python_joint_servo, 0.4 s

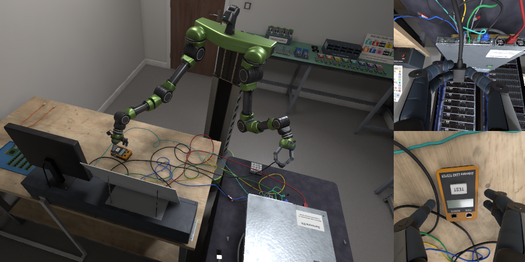R joints 6 48 46 14 -56 158, 800 -279 911, 1 0 -100, -98 -20 -1, 91, tips 0 -55 145, 12 54 147, -12 54 147. L joints 63 9 130 1 -80 -120, 390 637 1090, 73 17 -66, -23 97 -1, 20, tips 0 19 145, 12 -18 145, -12 -18 146. Torso joints 625. Base. Camera 1375 619 2107, -62 -35 -70, -57 82 8
right.servo_j([0.111, 0.845, 0.804, 0.241, -0.977, 2.757])
right.gripper.move(0.091)
right.move_thumb(0.000, -0.055, 0.145)
right.move_index(0.012, 0.054, 0.147)
right.move_middle(-0.012, 0.054, 0.147)
left.servo_j([1.096, 0.159, 2.277, 0.023, -1.400, -2.095])
left.gripper.move(0.020)
left.move_thumb(0.000, 0.019, 0.145)
left.move_index(0.012, -0.018, 0.145)
left.move_middle(-0.012, -0.018, 0.146)
torso.move(0.625)
base.move(0.000, 0.000, 0.000)

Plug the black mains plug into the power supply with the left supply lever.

right.servo_j([0.111, 0.876, 1.010, 0.213, -1.211, 2.818])
right.gripper.move(0.092)
right.move_index(0.012, 0.055, 0.147)
left.servo_j([1.095, 0.159, 2.277, 0.021, -1.399, -2.095])
left.gripper.move(0.004)
left.move_thumb(0.000, -0.005, 0.134)
left.move_index(0.012, 0.000, 0.138)
left.move_middle(-0.012, 0.000, 0.139)
